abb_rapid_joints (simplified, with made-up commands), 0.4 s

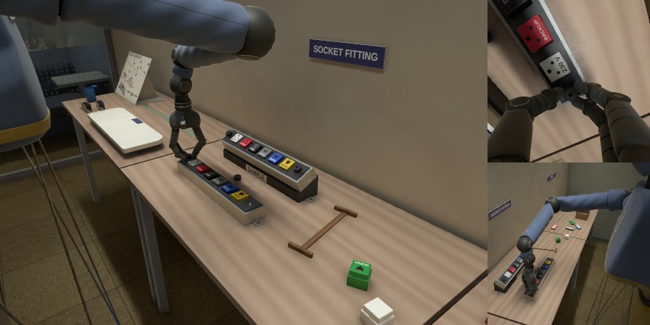R joints 75 7 -102 95 -77 -16 32, 617 146 851, 0 0 -100, -83 56 0, 13, tips 0 -19 176, 15 18 178, -15 16 177. Torso joints 855. Base. Camera 92 -992 1396, 51 75 -43, 82 -58 -4
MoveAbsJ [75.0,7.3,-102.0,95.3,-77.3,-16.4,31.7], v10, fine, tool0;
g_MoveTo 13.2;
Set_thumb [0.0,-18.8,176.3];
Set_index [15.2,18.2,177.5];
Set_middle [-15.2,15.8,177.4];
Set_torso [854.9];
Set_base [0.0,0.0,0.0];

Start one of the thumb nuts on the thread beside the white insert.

MoveAbsJ [71.2,8.1,-97.6,94.7,-81.1,-19.7,76.4], v50, fine, tool0;
g_MoveTo 0.0;
Set_thumb [0.0,1.1,167.7];
Set_index [15.2,3.1,172.1];
Set_middle [-15.2,4.6,173.3];
Set_torso [856.1];
Set_base [0.0,-0.1,0.0];
